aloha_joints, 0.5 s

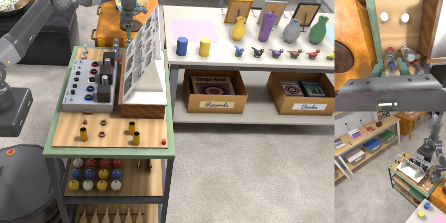R joints -46 67 26 0 87 45, 621 479 132, 0 0 -100, 2 -100 0, 40. Torso joints 429. Base. Camera 713 -1134 1068, 7 73 -68, 100 -3 7
[-0.795, 1.161, 0.462, 0.001, 1.515, 0.779, 0.37, 0.429, 0.000, 0.000, 0.000]

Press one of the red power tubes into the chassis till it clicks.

[-0.795, 1.184, 0.504, 0.001, 1.450, 0.779, 0.37, 0.429, 0.000, 0.000, 0.000]
